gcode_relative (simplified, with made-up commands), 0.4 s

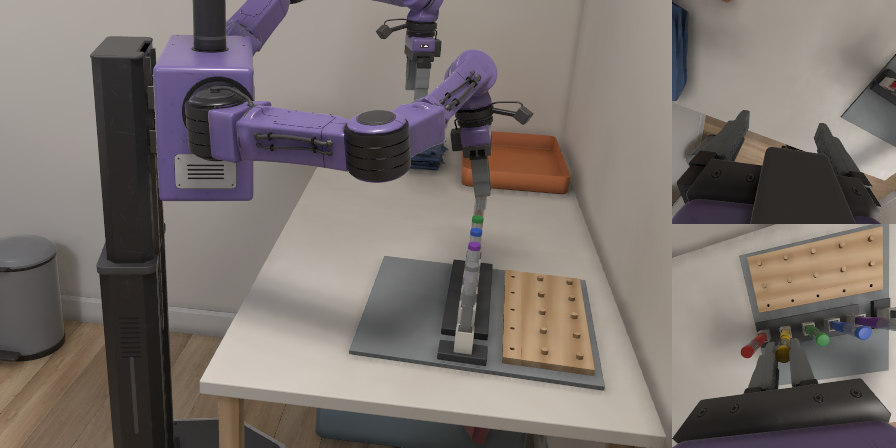R 552 -164 1014, 20 -6 -98, -31 -95 0, 20. L 501 242 1102, 0 0 -100, 0 -100 0, 94. Base. Camera 115 -1522 1506, 11 92 -38, 99 -11 4

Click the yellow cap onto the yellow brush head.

T1 G91 G1 X0.1 Y0.8 Z-2.4 A0.0 B0.0 C0.0 S0.0
